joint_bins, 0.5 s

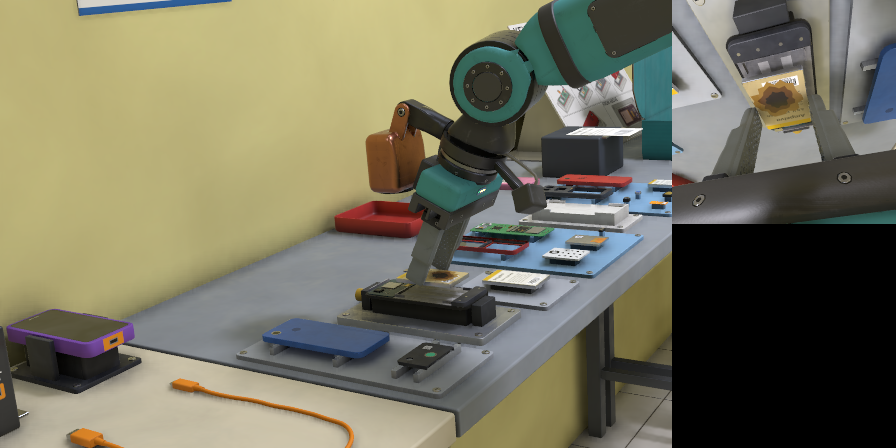R joints 5 -8 120 -5 43 10, 640 -60 64, 41 -9 -91, 21 98 0, 43. Base. Camera 320 903 367, 39 -89 -24, -92 -39 -9

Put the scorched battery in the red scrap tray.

154 141 105 143 138 97 76 128 128 128
